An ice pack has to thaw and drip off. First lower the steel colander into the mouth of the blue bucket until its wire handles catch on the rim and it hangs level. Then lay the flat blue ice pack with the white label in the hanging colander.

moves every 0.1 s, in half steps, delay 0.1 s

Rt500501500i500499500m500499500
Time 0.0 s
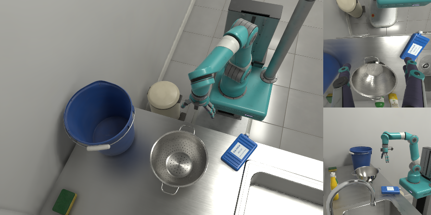C562 R516733367500600500594500466106t500437622i510562623m490562623e558683418

R502504491494514502500t500509500i500491500m500491500
R505508480485534506500t500512500i500488500m500488500
R509512471477550508500t500511500i500489500m500489500
R512514468475556508500t500508499i500490499m500490499
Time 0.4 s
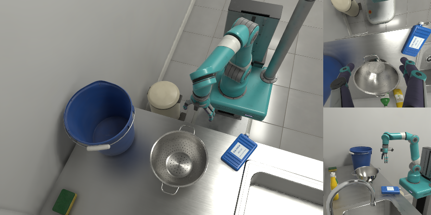C562 R517735363496600492585499448089t500448623i510551624m490551624e560682420

R512514466473558509500t500507499i500490499m500490499
R511514464473560509500t500506500i500489500m500489500
R511514464473560509500t500506500i500495500m500495500
R511516464473560509500t500507500i500495500m500495500
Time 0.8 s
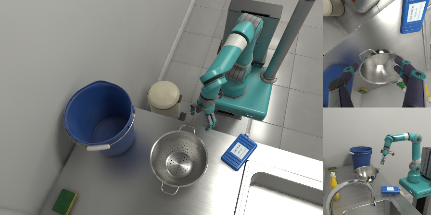C562 R519738356483596478557492418071t500455622i510540623m490540623e564681424

R511516464471560509500t500504500i500499500m500499500
R513516464471560509500t500506501i500491500m500491500
R513514464473560509500t500501500i500498500m500498500
R513516464473560509500t500502500
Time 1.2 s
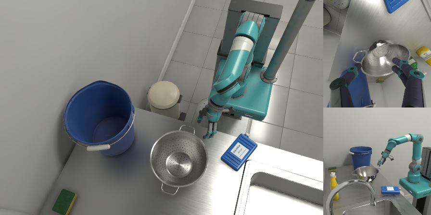C562 R522741348466590472520478405060t500461623i510535623m490535623e565681424

R511516462473560509500t500510499i500493500m500493500
R511516462471560509500t500501500i500501500m500501500
R511516462471562509500i500502500m500502500
R513516462471560508500
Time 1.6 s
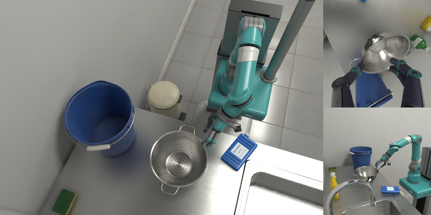C562 R523744340448581474483460410056t500464623i510534623m490534623e565682418

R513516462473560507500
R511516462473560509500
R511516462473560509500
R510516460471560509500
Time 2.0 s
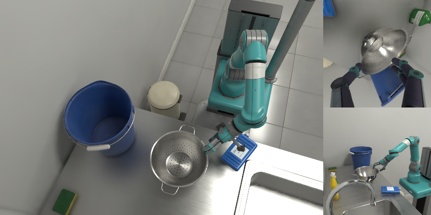C562 R526747333434574485452443433060t500462623i510537623m490537623e566686404

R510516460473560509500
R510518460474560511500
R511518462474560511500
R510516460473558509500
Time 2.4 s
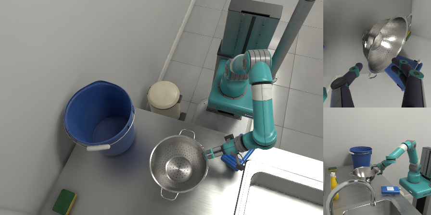C562 R528751325426567502435430470060t500462623i510537623m490537623e568695387

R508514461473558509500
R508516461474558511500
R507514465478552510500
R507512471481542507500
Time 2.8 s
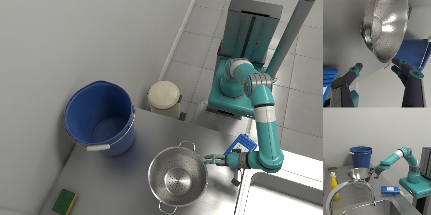C562 R529754317426564521436424510060t500462623i510537623m490537623e569710371

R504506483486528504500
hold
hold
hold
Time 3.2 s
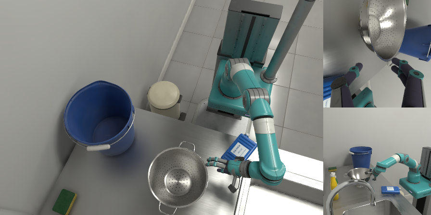C562 R530754315428565526439424522060t500462623i510537623m490537623e569717366

R499500496500498500500
R499500482500492500500
R499500465500484500500
R501500454501480502500
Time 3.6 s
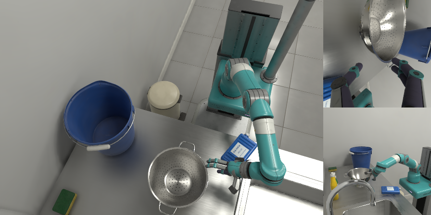C562 R530754312427565522438424519060t500462623i510537623m490537623e570719365

R500500452501480502500
R500500461500484500500
R499500471500488500500
R500498485500492500500
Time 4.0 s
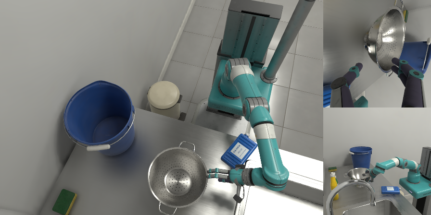C562 R530755304425564514437423511060t500462623i510537623m490537623e570728361

hold
R500500500
hold
hold
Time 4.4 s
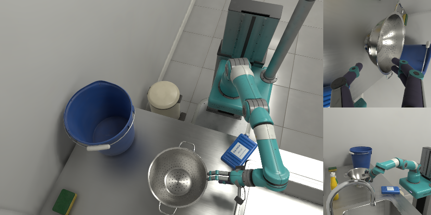C562 R530755303424564512437423510060t500462623i510537623m490537623e570728361

R485514500500502500500t500504500i500496500m500496500
R473530501i500495500m500495500
R465542499500502500500t500504500i500495500m500495500
R465540501500502500500t500504500i500495500m500495500
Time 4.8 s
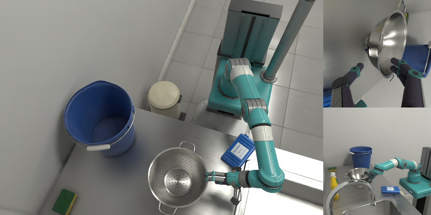C562 R526760303424564513437423511053t500465623i510533623m490533623e568727361

R469534500500502500500t500505500i500495500m500495500
R477526500500502500500i500495500m500495500
R487516499t500505500i500495500m500495500
Rt500505500i500495500m500495500
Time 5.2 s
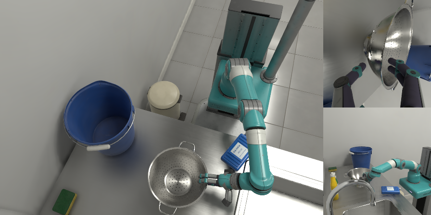C562 R521765303425564515437423512043t500470623i510528623m490528623e565729361

R500500500t500506500i500495500m500495500
Rt500506500i500495500m500495500
Rt500506500i500495500m500495500
Rt500506500i500495500m500495500
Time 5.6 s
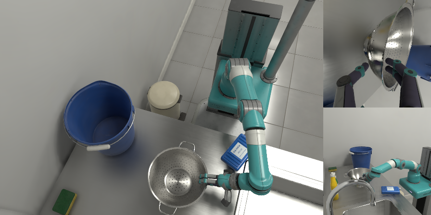C562 R521765303425564515437423512031t500477623i510522623m490522623e565728361

Rt500506500i500495500m500495500
Rt500506500i500495500m500495500
Rt500506500i500495500m500495500
Rt500506500i500495500m500495500
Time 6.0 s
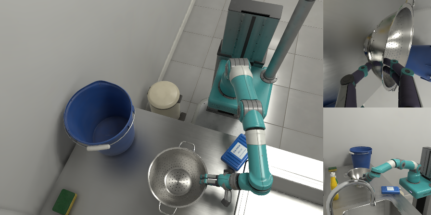C562 R521765303425564515437423512018t500484623i510517623m490517623e565728361

Rt500506500i500495500m500495500
Rt500506500i500495500m500495500
Rt500501499i500495500m500495500
Ri500495500m500495500
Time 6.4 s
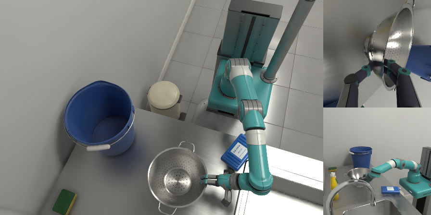C562 R521765303425564515437423512008t500489623i510511623m490511623e566729361

Ri500494500m500494500
Ri500499500m500494500
Rt500507498i500495498m500495498
Rt500519490i500486492m500486492
Rt500528482i500477487m500478486
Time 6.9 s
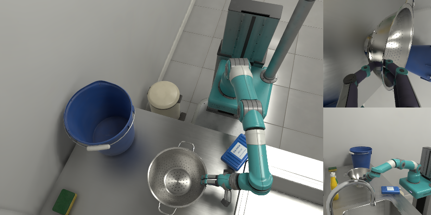C562 R521765303425564515437423512002t500491621i510508623m490507623e565728361

Rt500529480i500476485m500476485
R500496500i500476486
R500488500t500527482e500488500
R500472500m500476485e500472500
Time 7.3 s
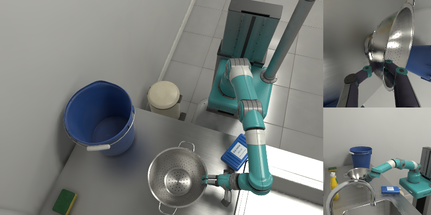C562 R521765303425565515437424512000t500492620i510507623m490507623e565728361

R500458500e500458500
R500454500e502456499
R500460500e502462499
R502476501
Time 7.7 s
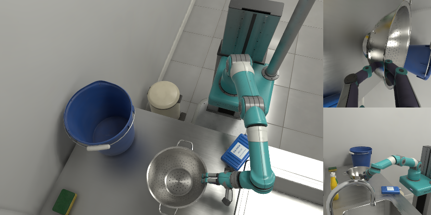C562 R521756303425565515436424512000t500492620i510507623m490507623e565719361

R502490501501500504500
hold
R500498500
hold
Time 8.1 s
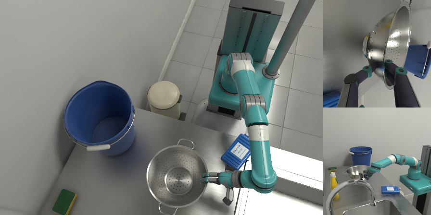C562 R521756303425564515437424512000t500492620i510507623m490507623e565719361

hold
R499484502499498504500
R496464507499494504500
R492436510499488504500
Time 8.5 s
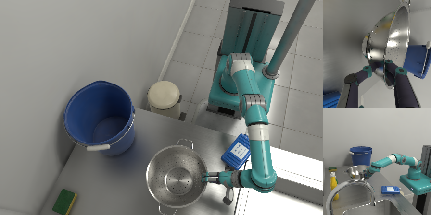C562 R520753303424564513437423511000t500492620i510507623m490507623e565715362

R489414515499484504500t500526483i500476485m500474484
R488398516499480504500
R488390518499478504500
R485388521499478504500
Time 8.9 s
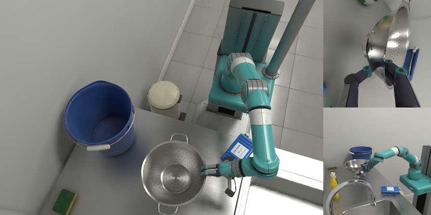C562 R518734306423563502437423503000t500492620i510507623m490507623e565701371

R481388523500478506500
R475392529500476506500
R468396535500474506500
R460402545499474504500
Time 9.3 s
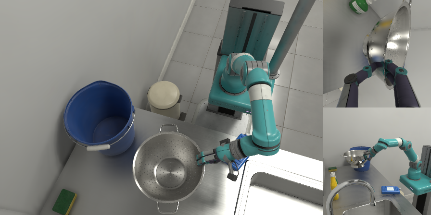C562 R513712312422562488439421493001t500492620i510507623m490507623e563688383

R450412554500472506500
R440426563498472507500
R433440569497472505500
R428454574497472505500
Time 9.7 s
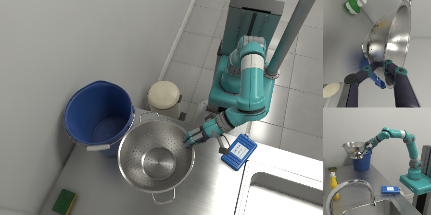C562 R501697323425560473443420482000t500492620i510507623m490507623e560678401

R425468579498474507500
R422482582498476507500
R422492582499476504500
R420500583499476504500
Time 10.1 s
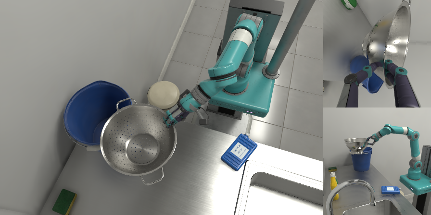C562 R485693340430558459449419472000t500492620i510507623m490507623e560673417

R420502581499478504500
R420504581499480504500m500474483
R420504581499480504500
R420506583497478505500
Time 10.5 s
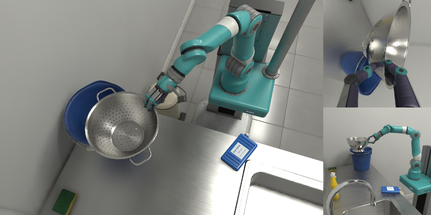C562 R469694356437558448454418465001t500492620i510507623m490507623e558672423

R420504583497478505500
R420504581497478505500
R420504581497478505500
R420504581498478507500
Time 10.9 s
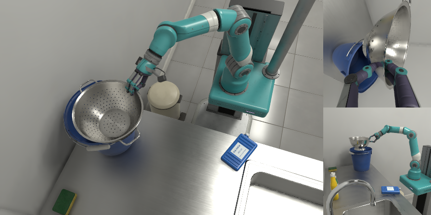C562 R453696373445556438461417459001t500492620i510507623m490507623e547675424

R420504581498478507500
R424504573497478505500
R432504565497482505500
R449502550497486505500
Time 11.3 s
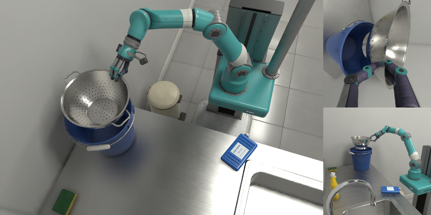C562 R437697388453555430469416455000t500492620i510507623m490507623e527683429

R466500536497490503500t500525484i500475484m500473482
R482500519
R492500508
R499496502499500502500
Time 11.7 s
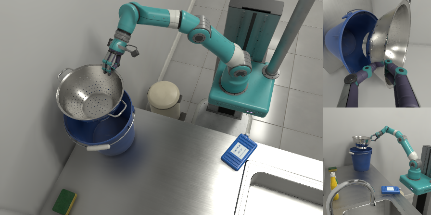C562 R432698393456554428472416454000t500492620i510507623m490507623e519689432

hold
R500496500
hold
hold
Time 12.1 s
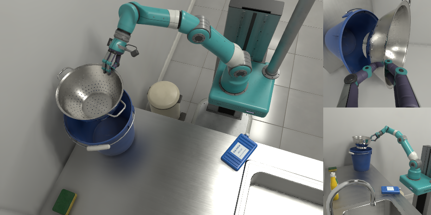C562 R432697393456554428472416453000t500492620i510507623m490507623e519689432

hold
R499494498
hold
hold
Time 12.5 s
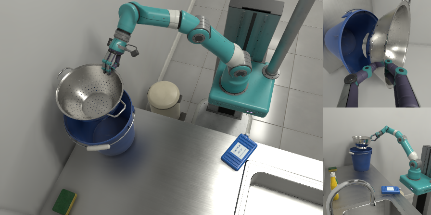C562 R432697393456554428472416453000t500492620i510507623m490507623e519690431

hold
R499518502503500497500
R498540501508500492500
R496560501513500488500
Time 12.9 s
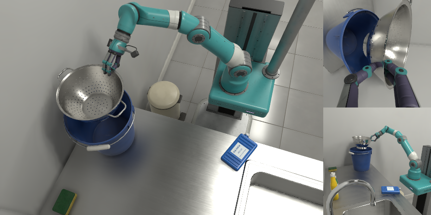C562 R432701393458558430470419450000t500492620i510507623m490507623e518690431

R496568501517500487500
R496570501517500487500
R498562501513500488500
R498548501508500492500
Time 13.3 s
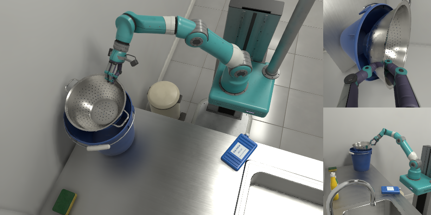C562 R432716393464570438462429441000t500492620i510506623m490507623e516692429

R499534502
R501526502500500500500
R501518502
R502508499
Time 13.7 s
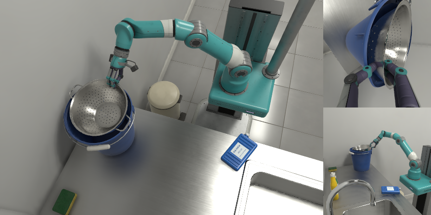C562 R431722393465572440461431439000t500492620i510507623m490507623e516692429

hold
hold
Rt500524485m500473481
Rt500510496i500493495m500490494
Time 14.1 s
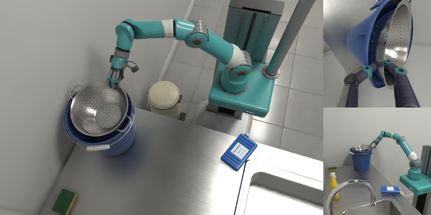C562 R432722393465572440461431439000t500492620i510506623m490507623e516692429

Rt500501500i500513500m500514501
Rt500501500i500511499m500512500
Rt500499500i500510498m500511498
R498500501499498498500i500513499m500514499
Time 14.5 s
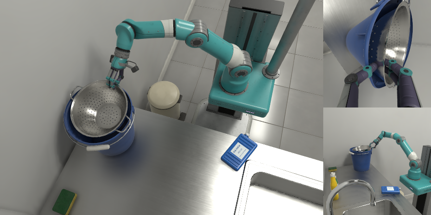C562 R432722393465572440461430440010t500493620i510516622m490518623e517692429

Ri500517501m500517500
Ri500516501m500514501
Ri500510501m500508501
hold
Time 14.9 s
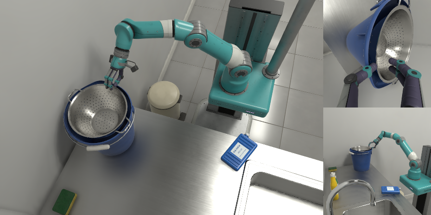C562 R432722393467572439461431439026t500493620i510533623m490533624e515693429

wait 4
R500502500
R500504500
hold
Rt500499501
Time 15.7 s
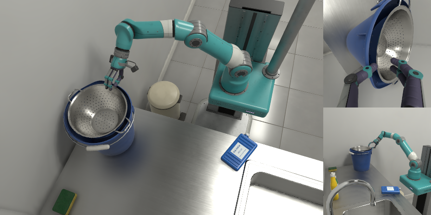C562 R432723393467572439461431439026t500494619i510534623m490534624e516693429

hold
R501498502t500483503i500493500m500493499
R508482516t500463502i500501500m500502499
R521466532499502498500t500452500i500511500m500511499
R536454542500512494500t500442493i500521501m500521500
R549454539500524485500t500442484i500526500m500526500
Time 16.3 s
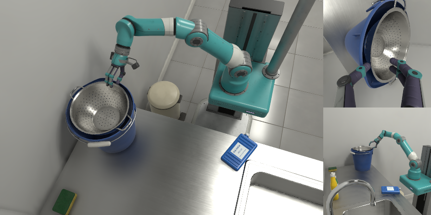C562 R434718397466572439460431440059t500464622i510538623m490538623e519689431

R567462518501538473500t500457484i500520500m500521500
R583476493503546464500t500482492i500512499
R589492469506550459500t500506506i500505499
R591504454506552459500t500517513
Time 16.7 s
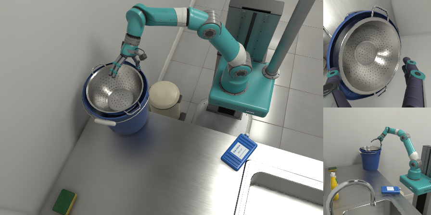C562 R449711400466580450433442454106t500417609i510562623m490562623e534679428

R596510446507554463500t500517511i500501500
R605510444508556467500
R613510440509558473500t500506503
R616512437509558477500
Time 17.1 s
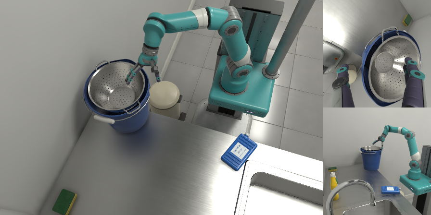C562 R469713389470590467408463483106t500435621i510563623m490563623e551674425

R616512437505554486500
R616512439502550493500
R618512438498546501500
R618514438493540506500
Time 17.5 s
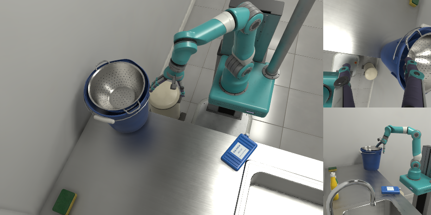C562 R493716377467593482406470517106t500436622i510563623m490563623e565671427

R616514439488534509500
R616514439482528511500
R616514439474524513500
R617514441470520512500
